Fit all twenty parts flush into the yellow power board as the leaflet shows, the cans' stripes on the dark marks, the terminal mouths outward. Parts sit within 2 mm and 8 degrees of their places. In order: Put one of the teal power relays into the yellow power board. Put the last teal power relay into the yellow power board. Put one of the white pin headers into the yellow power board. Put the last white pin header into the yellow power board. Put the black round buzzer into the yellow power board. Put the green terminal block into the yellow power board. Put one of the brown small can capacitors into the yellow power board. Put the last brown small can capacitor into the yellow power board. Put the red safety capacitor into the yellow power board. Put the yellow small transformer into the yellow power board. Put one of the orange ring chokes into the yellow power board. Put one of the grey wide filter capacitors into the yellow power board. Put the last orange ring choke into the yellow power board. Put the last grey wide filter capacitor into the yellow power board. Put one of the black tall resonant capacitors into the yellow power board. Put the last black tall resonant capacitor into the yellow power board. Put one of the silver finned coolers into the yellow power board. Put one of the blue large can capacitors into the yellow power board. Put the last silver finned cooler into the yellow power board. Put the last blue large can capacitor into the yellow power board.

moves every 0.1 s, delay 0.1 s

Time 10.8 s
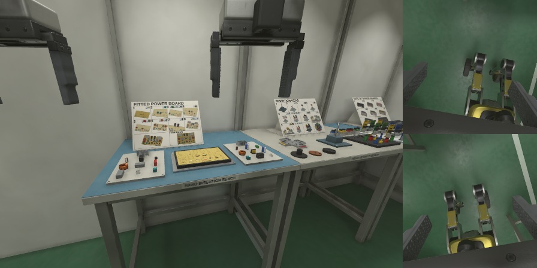C517 R522503318500600500600500504110e565474266 L434505311500600500600500504110e407482252 E498517

hold
E500511
E500536
E500568
E500591
E500596
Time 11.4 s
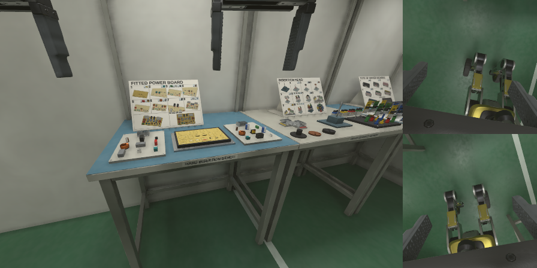C527 R522500319500600500600500504110e565471266 L434502311500600500600500504110e407478252 E498527

E500578
hold
hold
hold
hold
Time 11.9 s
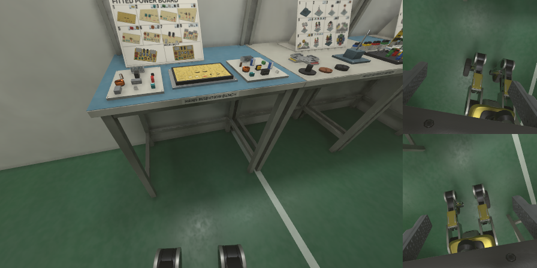C545 R522494321500600500600500504110e565465269 L434496314500600500600500504110e407472255 E498545

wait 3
R500499500 L500499500
R500495500e500495500 L500495500e500495500
R500488500e500488500 L500488500e500488500
R500481500e500482500 L500481500e500482500
R500476500e499480501 L500476500e502479501
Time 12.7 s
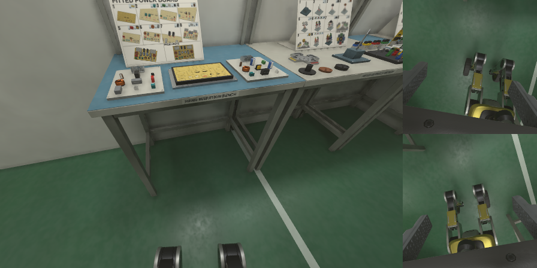C546 R522493321500600500600500504110e564465269 L434495314500600500600500504110e407472255 E498546

R500475500e498479501 L500475500e502478501
R500478500e499479500 L500478500e501479500
R500480500e500479500 L500480500e500479500
R500479500e500479500 L500479500e500479500
R500479500e500479500 L500478500e500479500
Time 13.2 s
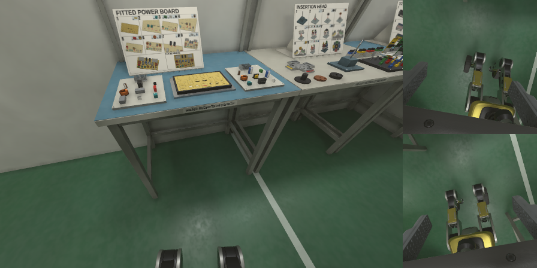C546 R522492321500600500600500504110e564465269 L434494314500600500600500504110e407471255 E498546

R500480500e500479500 L500480500e500479500
R500479500e500479500 L500480500e500479500
R500479500e500479500 L500480500e500479500
R500480500e500479500 L500479500e500479500
R500480500e500479500 L500480500e499480500
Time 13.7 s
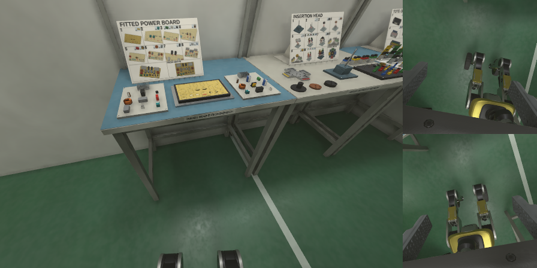C546 R522492321500600500600500504110e564465269 L434494314500600500600500504110e407471255 E498546

R500483500e502479500 L500483500e498480499
R500489500e503482499 L500489500e496484499
R500495500
hold
hold
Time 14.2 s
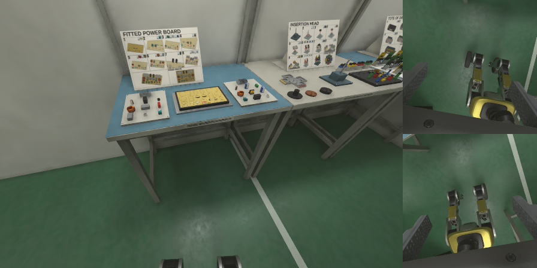C546 R522494321500600500600500504110e565465269 L434496314500600500600500504110e406472255 E498546

hold
hold
R500500500 B501500498
B509500489
B523499474
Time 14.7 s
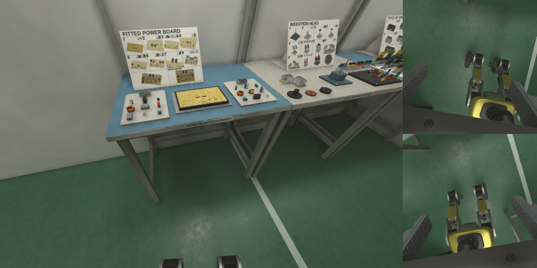C546 R522493321500600500600500504110e565465269 L434496314500600500600500504110e406472255 E498546

R501501503 B538499457
L502501505 B550498444
B557497436
R502500500 B558496434
B555497437
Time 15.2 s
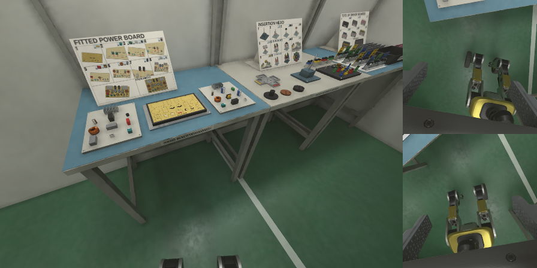C546 R522494321500600500600500504110e564465267 L434496314500600500600500504110e406472249 E498546

R501499499 B548497445
R499499499 B536498458
B522499474
R499499497 L499499496 B509500492
L498499496 B507500509
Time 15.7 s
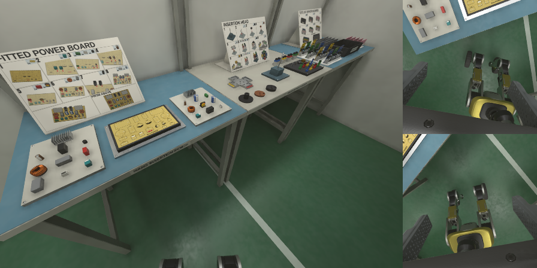C546 R522494321500600500600500504110e564465268 L434496314500600500600500504110e406472254 E498546

R498499498 B514501525
B527501540
B537502552
R499501503 L498501502 B545502561
R498500501 B549503568
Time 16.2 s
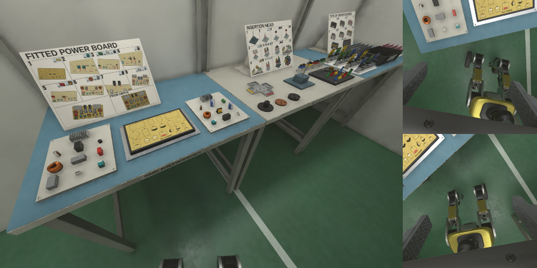C546 R522493321500600500600500504110e566465265 L434496314500600500600500504110e407472255 E498546

R498500500 B551503572
B551503572
B548503569
B543503562
B536502553
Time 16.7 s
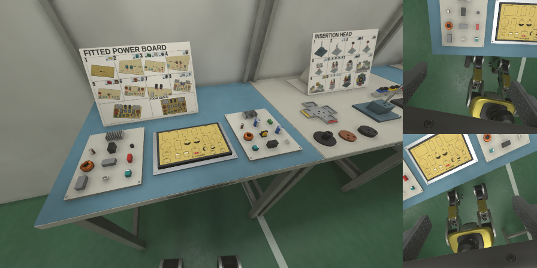C546 R522494321500600500600500504110e565465265 L434496314500600500600500504110e407472254 E498546

B528501540
B518501526
R502499498 B508500512
R502499498 L502499499
L502499499
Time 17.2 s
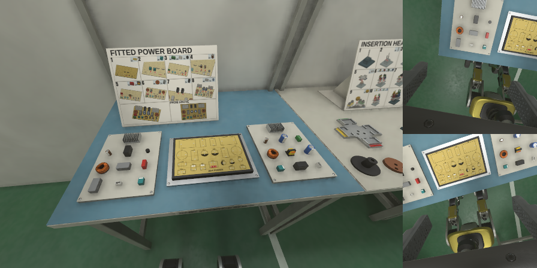C546 R522494321500600500600500504110e565465269 L434496314500600500600500504110e406472254 E498546

hold
hold
hold
hold
hold
L499500500
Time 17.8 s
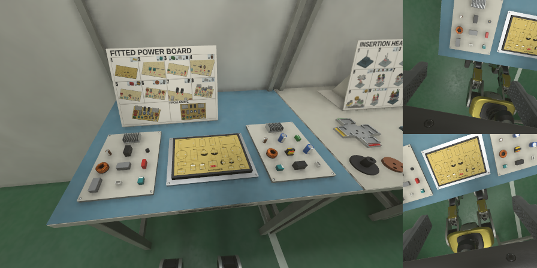C546 R522493321500600500600500504110e565465269 L434496314500600500600500504110e406472255 E498546

L496500500501499500500
L492499499502497500500
L488499498503495500500
L484498497504493500500e493500486
L480499496505492500500e492501483
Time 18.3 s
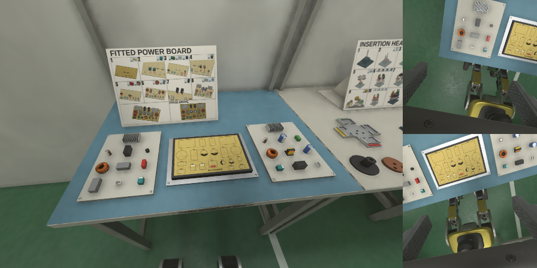C546 R522493321500600500600500504110e565465269 L430495313500600504600500510110e405473253 E498546

L477499495506490499500e488503481
L473500494506489498500e486505479
L469502493507488498500e485507476
L468504492508487498500e484510474
L467506491508487497500e482513474
